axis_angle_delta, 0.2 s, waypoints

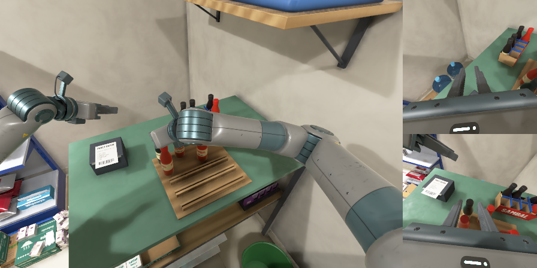R 614 94 1043, 65 42 -63, 55 -84 0, 44. L 739 288 1066, 77 -29 -57, -34 -94 1, 27. Base. Head -5 42. Camera 139 -5 1461, 74 -6 -67, -8 -100 0

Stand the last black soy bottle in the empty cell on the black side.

right position: 0.5 0.3 -0.7; rotation: -0.32 0.59 0.74 0.1
left position: 0.0 0.0 0.0
base: 0.0 0.0 0.0
